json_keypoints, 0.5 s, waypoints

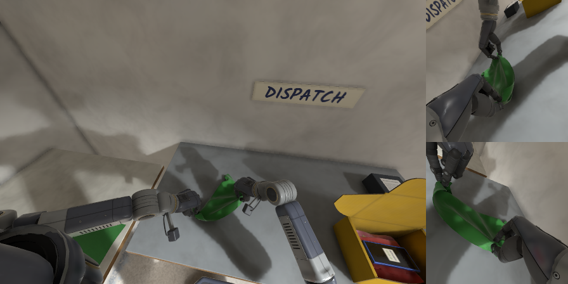R 460 -42 65, 3 3 -100, 69 73 4, 0, tips 16 39 122, 17 55 123, 7 45 63, -10 43 56, -22 42 51. L 360 134 76, 6 -5 -100, -72 69 -8, 0, tips 15 -38 125, 17 -53 126, 6 -45 63, -10 -43 56, -22 -42 51. Base. Head 10 42. Camera 115 16 687, 73 13 -67, 17 -98 0
{"right": {"points": [456.0, -45.8, 185.0, 453.2, -49.5, 64.6, 466.9, -35.0, 65.5], "thumb": [16.0, 39.2, 122.1], "index": [16.7, 54.9, 123.2], "middle": [6.5, 45.1, 62.6], "ring": [-10.0, 42.8, 56.0], "little": [-21.8, 41.7, 50.9]}, "left": {"points": [353.0, 139.8, 195.9, 352.7, 140.6, 75.5, 367.1, 126.7, 77.0], "thumb": [14.9, -37.7, 125.2], "index": [16.8, -52.5, 126.0], "middle": [6.0, -44.9, 62.8], "ring": [-10.5, -42.9, 55.8], "little": [-22.0, -42.0, 50.9]}, "base": [0.0, 0.0, 0.000], "head": [0.175, 0.735]}

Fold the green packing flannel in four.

{"right": {"points": [451.4, -75.2, 247.6, 455.2, -72.9, 127.3, 470.6, -60.0, 129.7], "thumb": [16.5, 42.8, 120.8], "index": [17.4, 51.1, 121.7], "middle": [6.5, 44.4, 63.2], "ring": [-10.0, 42.4, 56.1], "little": [-21.1, 41.5, 51.0]}, "left": {"points": [365.2, 133.5, 248.7, 372.6, 129.0, 128.6, 388.3, 117.0, 131.7], "thumb": [16.5, -53.3, 119.5], "index": [19.1, -37.7, 120.4], "middle": [6.1, -44.9, 62.7], "ring": [-10.7, -43.0, 55.8], "little": [-21.6, -42.0, 50.9]}, "base": [-0.1, -0.2, 0.000]}
